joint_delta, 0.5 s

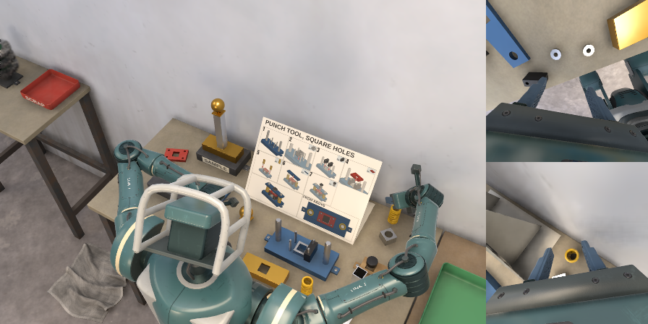R joints 105 42 -122 58 -40 49 -49, 669 -301 126, 43 44 -78, 71 -70 0, 54. L joints 93 46 -90 140 102 -96 55, 249 162 101, -15 12 -98, -64 -77 0, 76. Torso joints 318. Base. Camera -396 -442 1429, 55 38 -75, 52 -85 -5

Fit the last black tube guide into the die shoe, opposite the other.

R501500500499500501501500 L487718489491487458399500
